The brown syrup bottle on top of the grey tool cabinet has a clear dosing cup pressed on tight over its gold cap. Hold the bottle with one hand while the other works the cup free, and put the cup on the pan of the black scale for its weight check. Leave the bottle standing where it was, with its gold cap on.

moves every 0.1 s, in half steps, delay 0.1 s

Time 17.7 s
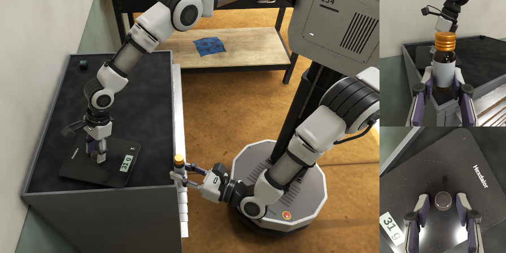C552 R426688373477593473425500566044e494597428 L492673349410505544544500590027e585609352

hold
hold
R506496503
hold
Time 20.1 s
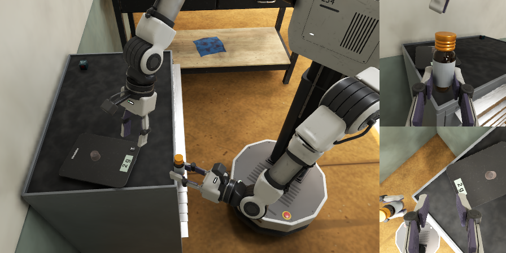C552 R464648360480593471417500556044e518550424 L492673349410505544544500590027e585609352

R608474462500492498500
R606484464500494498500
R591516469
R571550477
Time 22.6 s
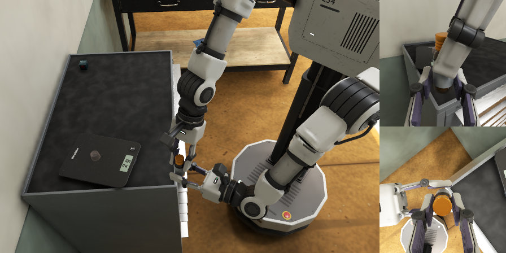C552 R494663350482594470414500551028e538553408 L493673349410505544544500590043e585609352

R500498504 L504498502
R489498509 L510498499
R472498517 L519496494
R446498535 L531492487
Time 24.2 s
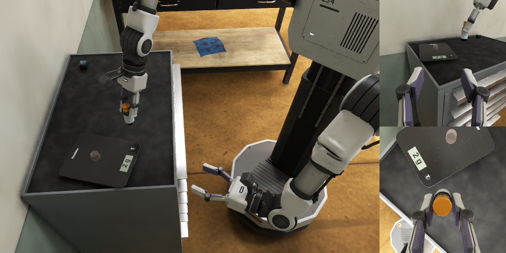C552 R451663399478593472424501566028e497551452 L508671342410505544544500590059e590600344

R438496603502516502500
R438496601504516502500
R438496601504516500500
R438496601502516500500
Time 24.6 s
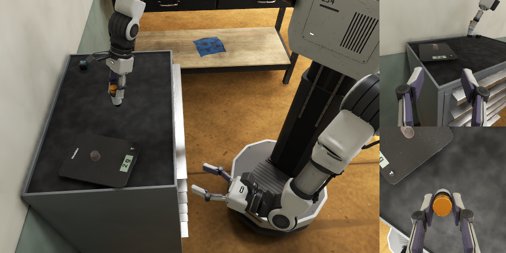C552 R438663419475593475432501573028e490555473 L508670342410505544544500590059e590600344

R438498603502516502500
R438498601502514502500
R441506597502512502500
R450532586502508500500
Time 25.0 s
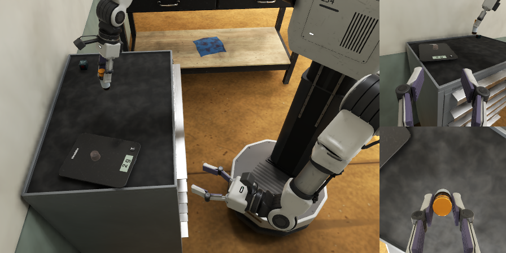C552 R424663439472594478439501579028e486562492 L508670342410505544544500590059e590600344

R461558569502506500500
R478570540502504502500
R490570517
R502554504
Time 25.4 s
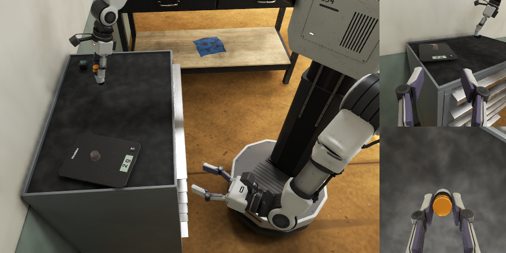C552 R416674453472594480443501582028e483572496 L508670342410505544544500590059e590601344

R506536501
R506520501
R506508503
hold
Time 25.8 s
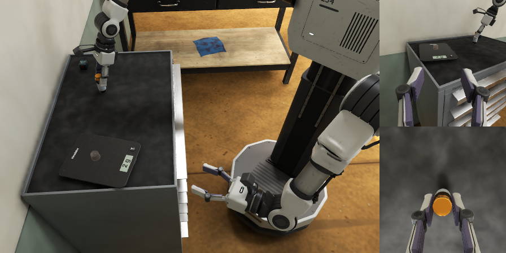C552 R415683453471594480443500582028e481577492 L508670341410505544544500590059e590600344

R508498501500500500526
hold
R506498501
hold
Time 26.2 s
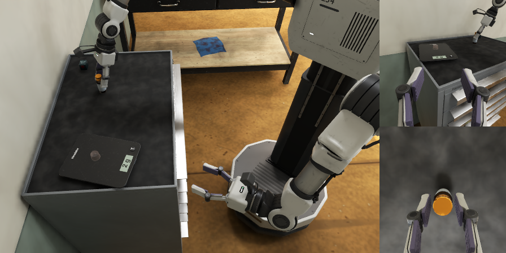C552 R415684453471594480443500582048e481577491 L508670342410505544544500590059e590601344

hold
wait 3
R506494501
hold
hold
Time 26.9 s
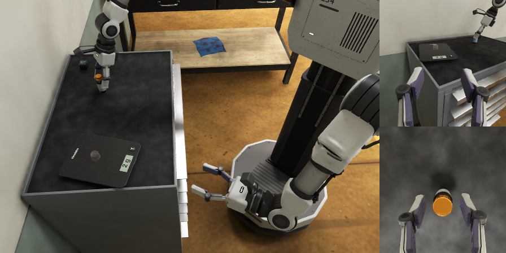C552 R415684453471594480443500582054e481577491 L508670341410505544544500590059e590601344

R508496501
hold
hold
R508480503
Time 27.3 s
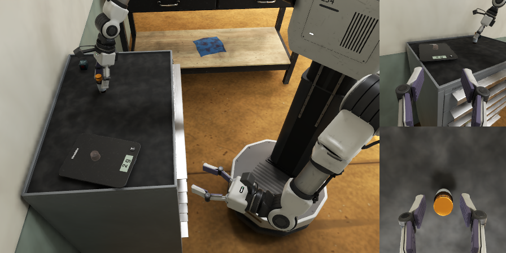C552 R415684453471594480443500582054e481577491 L508670341410505544544500590059e590601344

R510464503
R517438508
R523422514
R529412517
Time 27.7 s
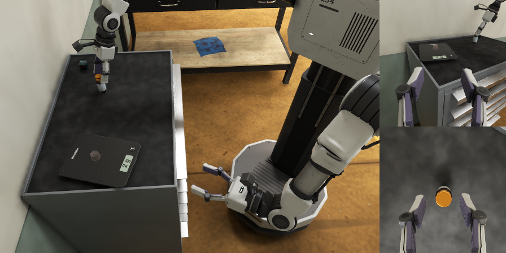C552 R416676454471594480443500582054e482574496 L508671341410505544544500590059e590601344

R532414521
R534424521
R534438521
R529456517
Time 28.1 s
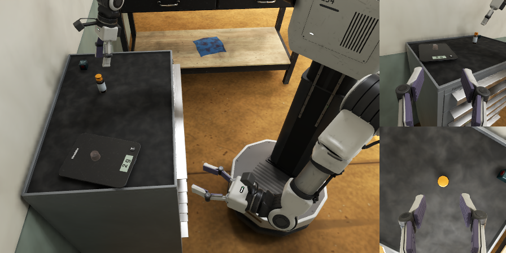C552 R422660458470593480443500582054e488569513 L508670342410505544544500590059e590601344

R521470510
R512486505
R508494503
hold
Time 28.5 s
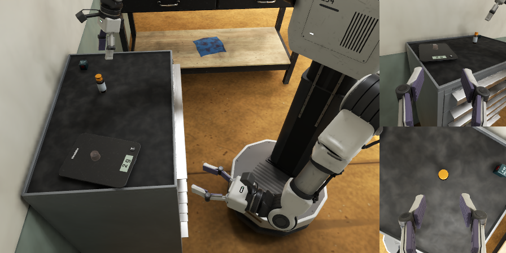C552 R424655459471594480443500582054e491571522 L508670342410505544544500590059e590601344

hold
hold
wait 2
R506498503
hold
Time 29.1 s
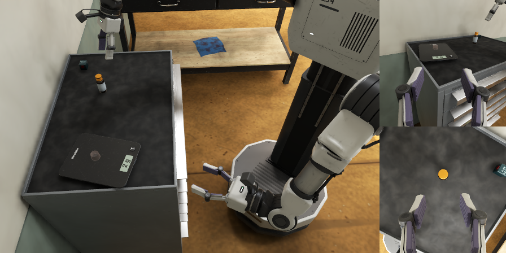C552 R424655460471594480443500582054e491571522 L508670342410505544544500590059e590601344

hold
hold
hold
hold
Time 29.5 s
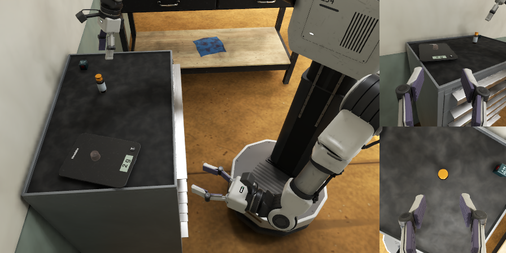C552 R424655460471594480443500582054e491571522 L508670342410505544544500590059e590601344

hold
hold
hold
hold
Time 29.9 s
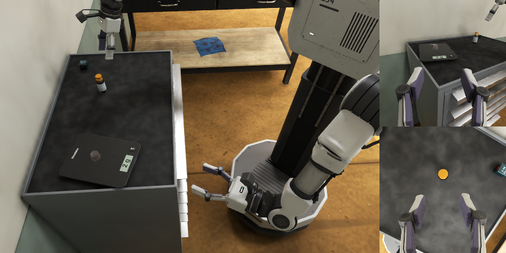C552 R424655460471594480443500582054e491571522 L508670341410505544544500590059e590601344

done
